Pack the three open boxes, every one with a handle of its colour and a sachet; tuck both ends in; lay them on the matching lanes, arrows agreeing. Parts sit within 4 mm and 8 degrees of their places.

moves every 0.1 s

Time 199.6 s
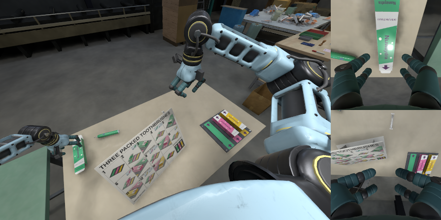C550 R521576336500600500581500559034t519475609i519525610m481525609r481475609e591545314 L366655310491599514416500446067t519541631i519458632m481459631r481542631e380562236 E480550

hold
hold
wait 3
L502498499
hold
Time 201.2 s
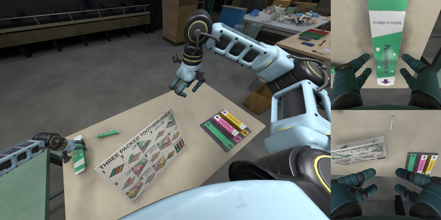C550 R521576336500600500581500559034t519475609i519525610m481525609r481475609e591545314 L366669309491599514416500446067t519541631i519458632m481459631r481542631e383568241 E480550

L501511499
hold
hold
L501500499
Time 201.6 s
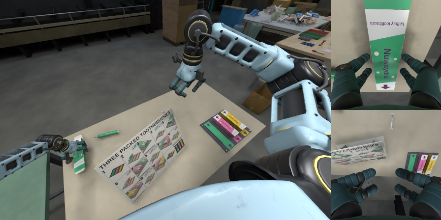C550 R521576336500600500581500559034t519475609i519525610m481525609r481475609e591545314 L366672309491598515416500446067t519541631i519458632m481459631r481542631e384570242 E480550

Lt500495500i500504500m500505500r500496500
hold
Lt500495500r500496500
Lt500495500i500504500m500505500r500496500
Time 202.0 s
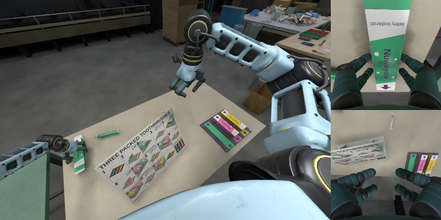C550 R521576336500600500581500559034t519475609i519525610m481525609r481475609e591545314 L366672309490598515416500446059t519537631i519462632m481463631r481538631e384570242 E480550

Lt500495500i500505500m500505500r500495500
Lt500495500m500505500
Lt500495500i500505500m500505500r500495500
Lt500495500i500505500m500505500r500495500
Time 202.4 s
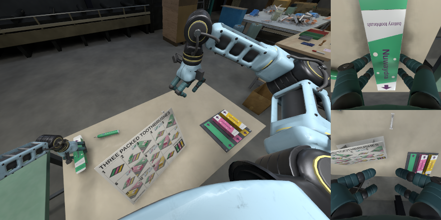C550 R521576336500600500581500559034t519475609i519525610m481525609r481475609e591545314 L366672309490598515416500446049t519532631i519466632m481467631r481534631e384570242 E480550

Lt500501500i500501500m500501500r500495500
Lt500499499i500502499m500502499r500498499
Lt500495499i500508498m500508498r500493498
Lt500491498i500514497m500514497r500488497
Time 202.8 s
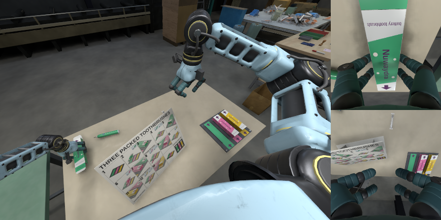C550 R521576336500600500581500559034t519475609i519525610m481525609r481475609e591545314 L366672309490598515416500446048t519531631i519467631m481468631r481532631e384570242 E480550

Lt500489498i500516497m500516497r500485497
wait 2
L501490499
L502479499500501500500
L506465499500505500500
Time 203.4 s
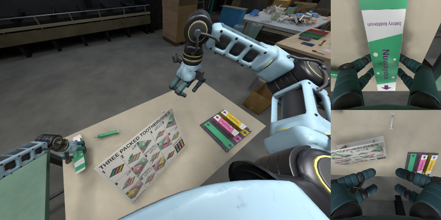C550 R521576336500600500581500559034t519475609i519525610m481525609r481475609e591545314 L366670309490598515416500446046t519530630i519468631m481469631r481531631e383569241 E480550

L513455499500509499500
L524446501500517499500
L535439502500525499500
L546433503500533499500
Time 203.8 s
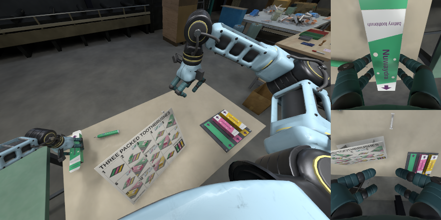C550 R521576336500600500581500559034t519475609i519525610m481525609r481475609e591545314 L372656310493598516409500459046t519530630i519468631m481469631r481531631e379561235 E480550

L553430503500538499500e493473485
L557429503500541498500e495474489
L559429503499542498500
L560429503499543498500
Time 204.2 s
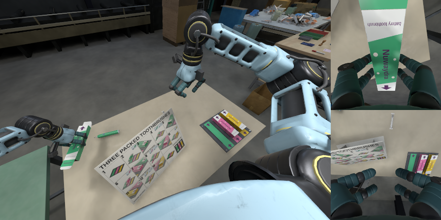C550 R521576336500600500581500559034t519475609i519525610m481525609r481475609e591545315 L388635311501598518400501498046t519530630i519468631m481469631r481531631e377554230 E480550

L560429503499543498500
L560429503499543498500
L560429504499543498500
L560429504499543498500
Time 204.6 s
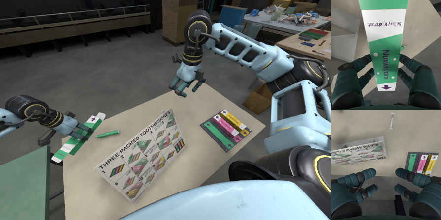C550 R521576336500600500581500559034t519475609i519525610m481525609r481475609e590545314 L406614313509598515409502541046t519530630i519468631m481469631r481531631e378548232 E480550

L560428504499544498500e512474529
L560428504498544499500
L560429504498543499500
L557434503498540499500
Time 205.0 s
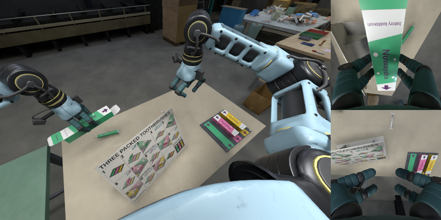C550 R521576336500600500581500559034t519475609i519525610m481525609r481475609e590545314 L424592314515598508435503576046t519530630i519468631m481469631r481531631e381540241 E480550

L551441502499536499500
L540454501499528499500
L529466500499520499500
L517480499499512499500
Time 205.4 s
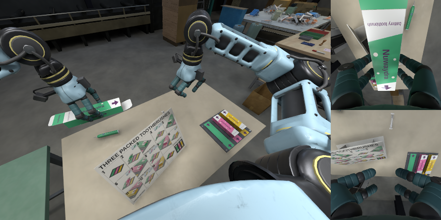C550 R521576336500600500581500559034t519475609i519525610m481525609r481475609e590545314 L437577315517598502463505593046t519530630i519468631m481469631r481531631e387534250 E480550

hold
hold
hold
L500499499
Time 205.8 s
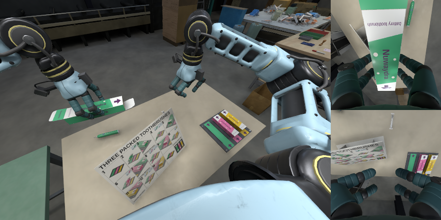C550 R521576336500600500581500559034t519475609i519525610m481525609r481475609e590545314 L439574315518598500469506595046t519530630i519468631m481469631r481531631e389533251 E480550

hold
B499500501
B492499506
B480497515
B465494526
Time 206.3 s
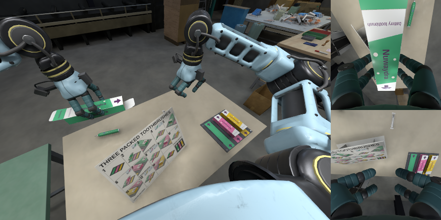C550 R522576336500600499581500559034t519475609i519525610m481525609r481475609e591545312 L439574314518598499469506595046t519530630i519468631m481469631r481531631e389533249 E480550

B453492535
B443490542
B439489545
B438489546
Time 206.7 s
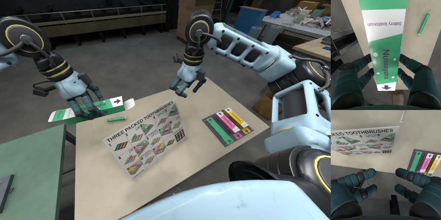C550 R522575336500600500581500559034t519475609i519525610m481525609r481475609e591545314 L440574314518598500469505595046t519530630i519468631m481469631r481531631e389533251 E480550

B442490543
B450492537
B462494529
B475496519
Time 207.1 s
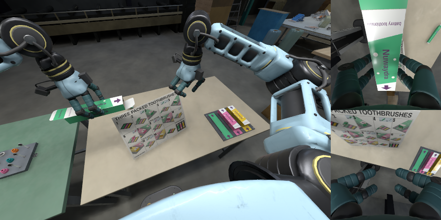C550 R521576337500600500581500559034t519475609i519525610m481525609r481475609e589545316 L439574316518598500469505595046t519530630i519468631m481469631r481531631e388533253 E480550

B489498509
B500499507
B505497513
B507495524
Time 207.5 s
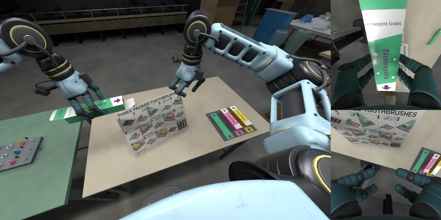C550 R521576337500600500581500559034t519475609i519525610m481525609r481475609e590545315 L439574316518598500469506595046t519530630i519468631m481469631r481531631e388533252 E480550

B509493535
B512492544
B514490553
B516489561
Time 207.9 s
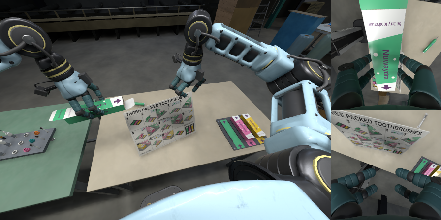C550 R521576336500600500581500559034t519475609i519525610m481525609r481475609e590545315 L439574315518598500469505595046t519530630i519468631m481469631r481531631e388533252 E480550

B517487568
B519486573
B521486578
B522485582
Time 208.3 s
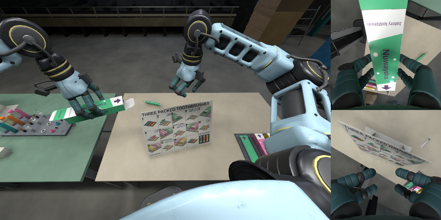C550 R521576336500600499581500559034t519475609i519525610m481525609r481475609e590545314 L439574315518598500469506595046t519530630i519468631m481469631r481531631e388533251 E480550

B523485584
B523484585
B523485585
B522485584
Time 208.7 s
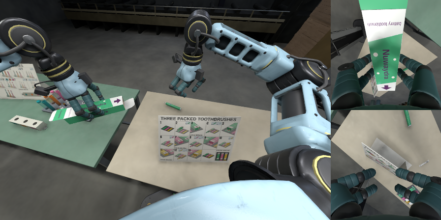C550 R521576336500600499581500559034t519475609i519525610m481525609r481475609e590545314 L439574315518598500469506595046t519530630i519468631m481469631r481531631e388533251 E480550

B521485581
B520486577
B519487572
B518488566
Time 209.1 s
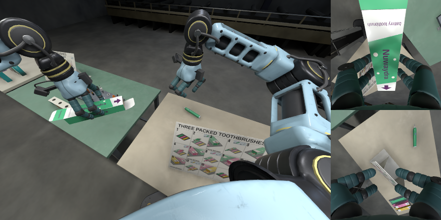C550 R521576336500600499581500559034t519475609i519525610m481525609r481475609e590545314 L439574315518598500469506595046t519530630i519468631m481469631r481531631e388533251 E480550

B515489559
B513490550
B511492541
B509494532
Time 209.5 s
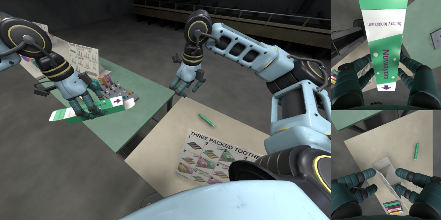C550 R521576336500600499581500559034t519475609i519525610m481525609r481475609e591545314 L439574315518598500469506595046t519530630i519468631m481469631r481531631e389533251 E480550

B506496523
B503497513
hold
hold
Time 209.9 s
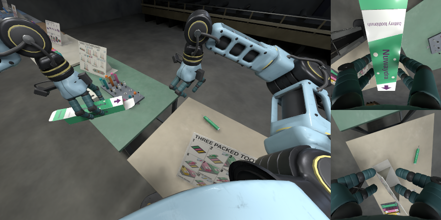C550 R521576336500600500581500559034t519475609i519525610m481525609r481475609e591545314 L439574315518598500469506595046t519530630i519468631m481469631r481531631e389533251 E480550

hold
hold
hold
R514521508
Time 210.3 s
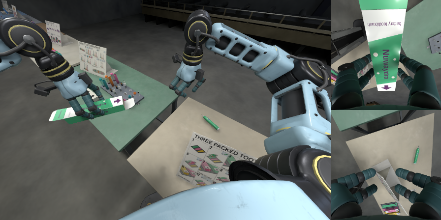C550 R521576336500600500581500559034t519475609i519525610m481525609r481475609e590545314 L439574315518598500469506595046t519530630i519468631m481469631r481531631e388533251 E480550

R530541517
R544559524
R550567527
R552569528501499500500
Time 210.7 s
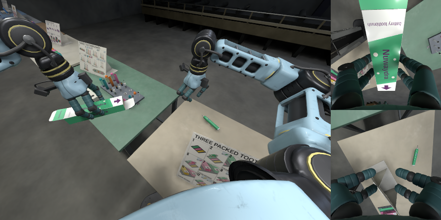C550 R531590343500600499581501559034t519475609i519525610m481525609r481475609e598551309 L439574315518598500469506595046t519530630i519468631m481469631r481531631e389533251 E480550

R552571528
R552571528
R552571528
R552570529
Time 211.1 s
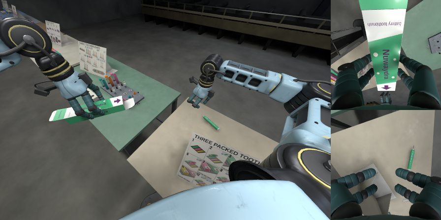C550 R546612352500600499580501559034t519475609i519525610m481525609r481475609e605555302 L439574315518598500469506595046t519530630i519468631m481469631r481531631e388533251 E480550

R553570529
R552571529502499500500
R552571529
R552571529e490516508
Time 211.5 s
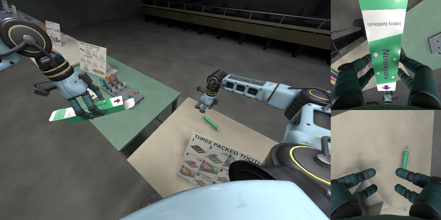C550 R562633361499600498580501560034t519475609i519525610m481525609r481475609e606560301 L439574315518598500469506595046t519530630i519468631m481469631r481531631e388533251 E480550

R551569528
R548564526502499499500
R543557524
R533545518
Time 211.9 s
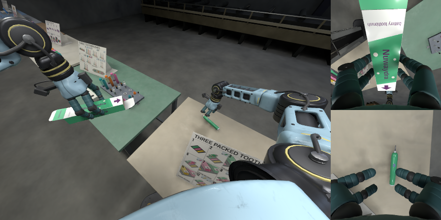C550 R577654369499600498580501560034t519475609i519525610m481525609r481475609e600566305 L439574315518598500469506595046t519530630i519468631m481469631r481531631e388533251 E480550

R524532513
R514518507
hold
hold
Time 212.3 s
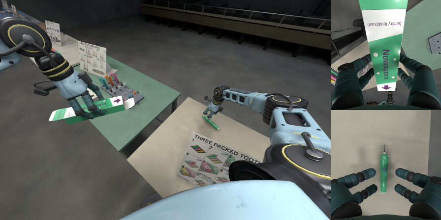C550 R583662373500600499579501561034t519475609i519525610m481525609r481475609e596570307 L439574315518598500469506595046t519530630i519468631m481469631r481531631e388533251 E480550

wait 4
R499499499
hold
hold
R496513498500502500500
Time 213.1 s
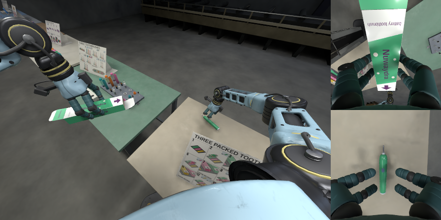C550 R583662373500600500579500561034t519475609i519525610m481525609r481475609e596570307 L439574315518598500469506595046t519530630i519468631m481469631r481531631e388533251 E480550

R494527496500504500500
R493537496500504500500
R495539496501503500500
R497534497501502500500
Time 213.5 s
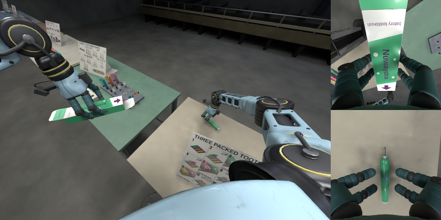C550 R581671373500600499582501558034t519475609i519525610m481525609r481475609e591575309 L439574315518598500469506595046t519530630i519468631m481469631r481531631e388533251 E480550

R498527498
R499518498
R499511498
hold
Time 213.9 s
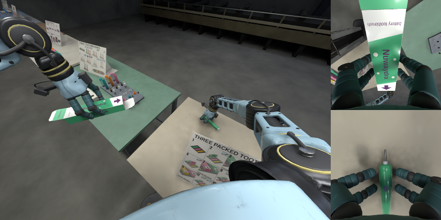C550 R581679372500600500582500557034t519475609i519525610m481525609r481475609e587580309 L439574315518598500469506595046t519530630i519468631m481469631r481531631e388533251 E480550

hold
hold
Rt500505500i500496500m500495500r500505500
hold
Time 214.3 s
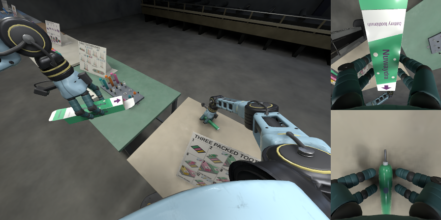C550 R581679373500600500582500557033t519475609i519524610m481525609r481475609e586580309 L439574315518598500469506595046t519530630i519468631m481469631r481531631e388533251 E480550

Ri500496500
Rt500505500i500494500m500495500r500505500
Rt500505500m500495500r500505500
Rt500505500i500494500m500495500r500505500
